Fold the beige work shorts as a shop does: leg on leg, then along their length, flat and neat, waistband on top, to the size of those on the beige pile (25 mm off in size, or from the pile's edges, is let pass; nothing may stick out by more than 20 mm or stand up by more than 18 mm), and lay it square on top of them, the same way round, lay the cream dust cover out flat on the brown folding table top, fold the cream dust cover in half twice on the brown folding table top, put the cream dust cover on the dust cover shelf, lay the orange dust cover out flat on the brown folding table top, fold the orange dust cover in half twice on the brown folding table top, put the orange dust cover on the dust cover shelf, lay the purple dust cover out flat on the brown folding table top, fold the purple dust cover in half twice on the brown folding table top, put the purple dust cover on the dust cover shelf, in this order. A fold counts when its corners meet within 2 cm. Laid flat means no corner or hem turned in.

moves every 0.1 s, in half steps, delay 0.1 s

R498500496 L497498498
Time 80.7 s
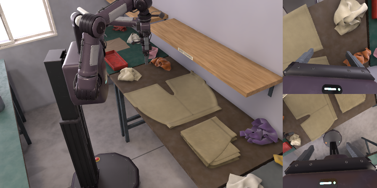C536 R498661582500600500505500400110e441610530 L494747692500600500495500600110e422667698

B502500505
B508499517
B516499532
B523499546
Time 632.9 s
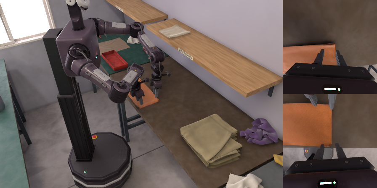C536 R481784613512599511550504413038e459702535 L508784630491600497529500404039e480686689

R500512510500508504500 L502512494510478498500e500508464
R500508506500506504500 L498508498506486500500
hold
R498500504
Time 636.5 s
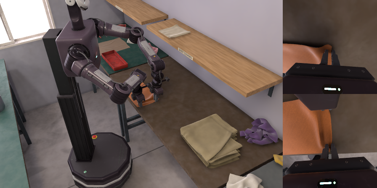C536 R481794617508599513544509411008e459707538 L508794630491599506543509410011e479691682

R492504510500500500500 L495502512500500500500
R494504506496500500500 L497504512498500498500
R494502506496500500500 L499504512496498498500
R494502504496500498500 L498504510496498498500
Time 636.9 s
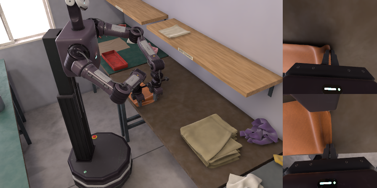C536 R480794618508599513544508411002e459707540 L507794631492600505543508410006e479691685

R496502502496500498500 L500504508498500498490
R496502500496500498500 L500504506498500498500
L502504504
L502502504
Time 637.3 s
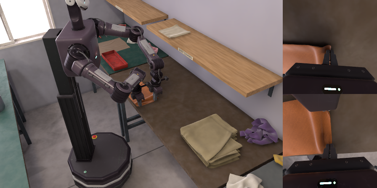C536 R480794618509599510544505410002e460707541 L507794631492600503543506410002e479691687

R496498500 L500498506
R494492504 L500494510
R492486508 L499488514
R491482512 L495482514498500498500
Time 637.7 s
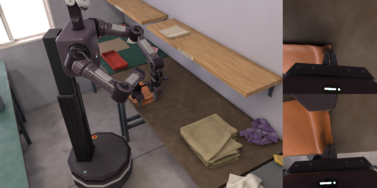C536 R480793619509599510544505410002e460707541 L507793632492600502543506410002e479691688

R489480515498500496500 L493478516
R489480515496500494500 L493478516496500498500
R489482515494500492500e517488525 L493480514492498496500
R491484514494500492500e521482529 L495484514490498496500
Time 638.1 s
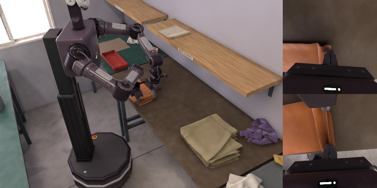C536 R478789622512599508544502410002e463706545 L505789635493600500543503410002e479688697

R492488510494502492500e517486525 L495488514492500496500
R494492506e513486517 L496490508494500498500
R494496502498500498500
R496498498 L500498500
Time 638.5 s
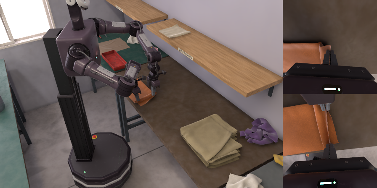C536 R477786624517598505543497410002e466703549 L504786638495600494544497410002e478687702

hold
hold
R500500494500500502500e502492498 L502500498498500502500
R502502490498500504500e506484496 L504502492498500506500
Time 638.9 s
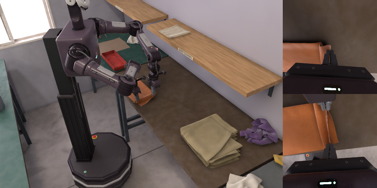C536 R477787624518598504543496410002e466703549 L504786637495600494544497410002e478687702

R505504484498500508500e506484494 L507506486498500510500
R505508480499500512500e503486488 L509508482499500512500
R507510478501500514500e497492484 L509508482500500510500
R505510480503500514500e493498480 L509510484504500506500
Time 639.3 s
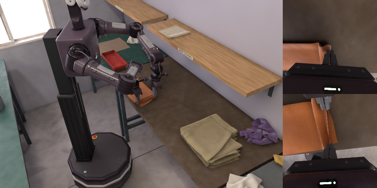C536 R479788620511599503544498410002e466699547 L506788634486599492544499410002e479689695

R503512482509500516500e489502473 L507512484506500504500
R503514484513498517500 L505512486508500504500
R501512488511498515500 L506508490508500504500
R500508492508500510500 L504504494506500502500
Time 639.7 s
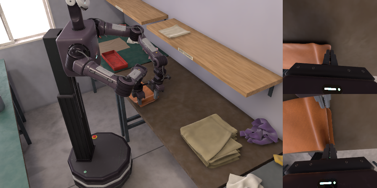C536 R480791617499599510544510411002e464700541 L508791630481598497543505410002e480690684

R498504496504500506500
R496500500
hold
R496500500500500500500
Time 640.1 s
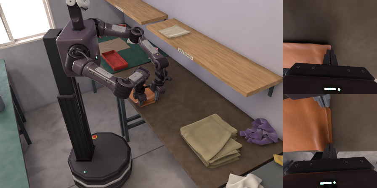C536 R481792616496599513543514411002e463700540 L508791630481598498543507410002e480691682

hold
hold
R496504500
R496506500
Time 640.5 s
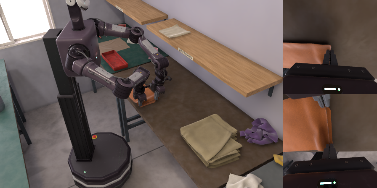C536 R481792616496599514543514411002e463700540 L508791630481598498543507410002e480691682

R496508498
R496510498
R496506496
hold
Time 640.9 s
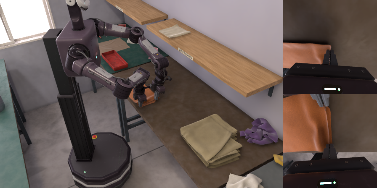C536 R481793616496599514543514411002e463701540 L508791630481598498543507410002e480691682

R498502494
R498502492
R498502492
R498502492
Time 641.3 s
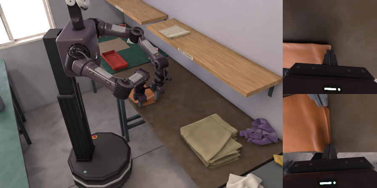C536 R481793615496599514543514411002e462701539 L508791630481598498543507410002e479691682

hold
R496502496498500502506
hold
hold
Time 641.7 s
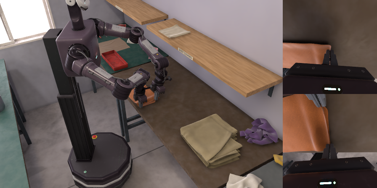C536 R481793614496599514543514411002e462700539 L508791630481598498543507410002e480691682

hold
hold
R498500500
R498500500500500498507
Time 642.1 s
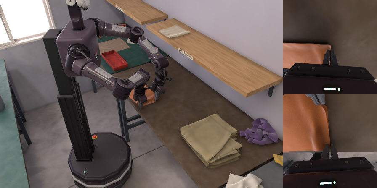C536 R481794614495599513543514411007e462701539 L508791630481598499543507410002e480691683

R500498498
R500496498500500500507
R502496498
R502496496500500500507
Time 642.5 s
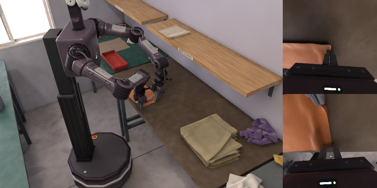C536 R481794613495599513543514411021e462700538 L508791630481598499543507410002e480691683

R500496496
R500496498
R500496498
R500494496498500500506
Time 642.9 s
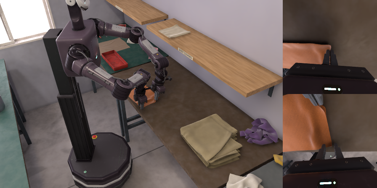C536 R482793612495599513543514411028e462700537 L508791630481598499543507410002e480691683

R498486498494500498500
R496478502490500496504
R494478506490500494500e517482521
R492480508492500494500e517480521
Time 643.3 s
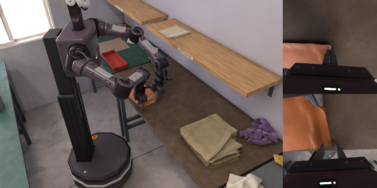C536 R482790612497600508543509410038e464698540 L508791630481598499543507410002e480690683

R494488506e513486517
R496496502498500500500e506494508
R500498500e502500504
hold
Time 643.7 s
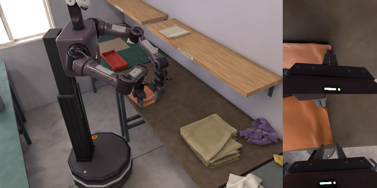C536 R481788613499600505543505410038e466696542 L508791630481598499543507410002e480691683

hold
R500502504500500500504
R502504508
R506508510
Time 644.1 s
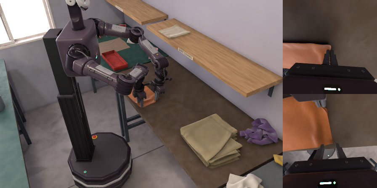C536 R481788613499600505543505410038e466696543 L508791630481598499543507410002e480690683

R509512512498500498500
R504514508
R500516504
R498518500
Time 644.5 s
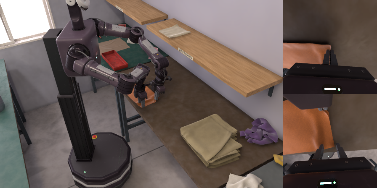C536 R483791615499600504543504410042e466698545 L508791630481598499543507410002e480690683

R498520500
R498514500
R498508500
R498508500500500500496
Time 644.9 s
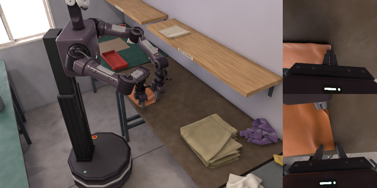C536 R483794615499600504544504410042e466699546 L508791630481598499543507410002e480690682

L498500500
hold
R498508500502500500506
hold
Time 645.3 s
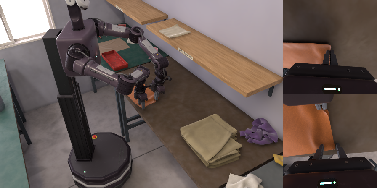C536 R483794615499600504544504410041e466699546 L508792630481598499543507410002e479691682

hold
R496508504502500500505
R494508508
R494506510502500502490
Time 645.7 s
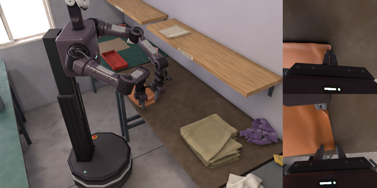C536 R483794615500600504544503410039e466699546 L508791630481598499543507410002e480691682

R493508514
R493508514504500500490
R493508512
R493508510502500502494
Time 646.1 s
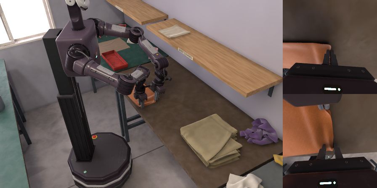C536 R483794616499600505544505410025e466699547 L508791630481598499543507410002e480691682

R493508512504500502500
R492508508
R491508510504500502500
hold
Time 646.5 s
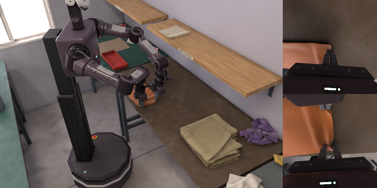C536 R482794617498600506544506410021e466700547 L508791629481598499543507410002e480691682

R491508510504500502490
hold
R492508506502500502508
hold
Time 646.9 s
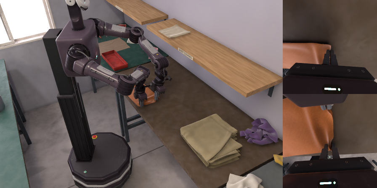C536 R482794618498600507543507410012e466700547 L508791630481598499543507410002e480691682

hold
hold
hold
hold
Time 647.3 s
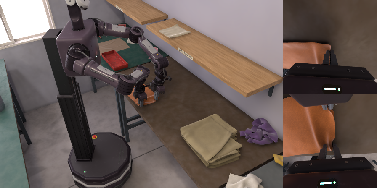C536 R482794619498600507544507410021e466700547 L508791630481598499543507410002e479691682

hold
hold
R496508498502500500495
hold
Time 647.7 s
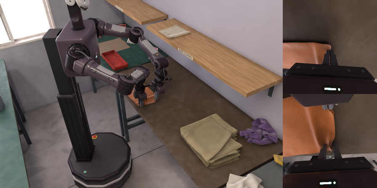C536 R482794619498600507544508410020e466700547 L508791630481598499543507410002e479691682

hold
hold
hold
hold
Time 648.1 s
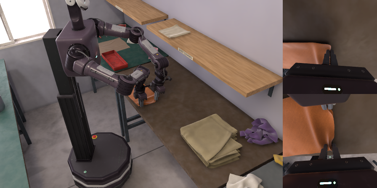C536 R482794618498600507544508410016e466700546 L508791630481598499543507410002e480691682

R494508502500500502496
R494508504502500502500
R492508508504500502495
R491508510504500502500
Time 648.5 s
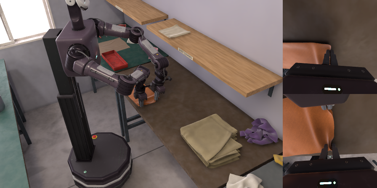C536 R482794618497600508544508410008e466700546 L508791630481598499543507410002e480691682

R490508508504500502497
R490506508502500500500
R492504506498500500500
R492504504496500500500
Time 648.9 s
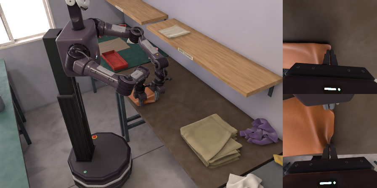C536 R481794620497600508544509410003e466700547 L508791630481598499543507410002e479691682

R494502502496500498500
R496502500496500498500
R496502498496500498500
L496496504500500498500
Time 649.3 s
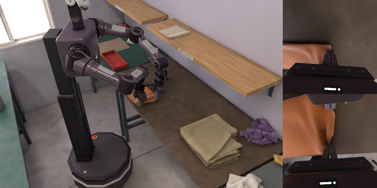C536 R481794620499600505544505410003e467700549 L508791630481598499543507410002e479691682

R498500498 L496492506500500496500
R496496498 L496490508498500494500
R496488500 L494488508498500494500
R496480504500500498500 L492486508498500494500
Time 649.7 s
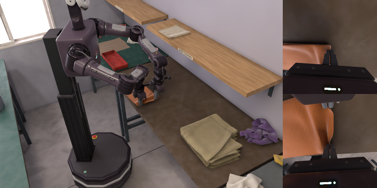C536 R481794620499600505544505410002e467700549 L508790631484599498543505410002e480690686

R494476506500500496500 L492486508498500494500
R494476510500500490500 L494486510498500494500
R494478510499500486500 L494488508498500494500
R494484508499500488500 L494492504
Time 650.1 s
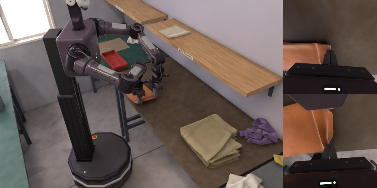C536 R480788622506600505544502410002e467698548 L507787633489599496543501410002e480688694

R494490504500500492500 L496494502500500496500
R496496502 L498498502500500498500
R498498500500500498500
L498500500
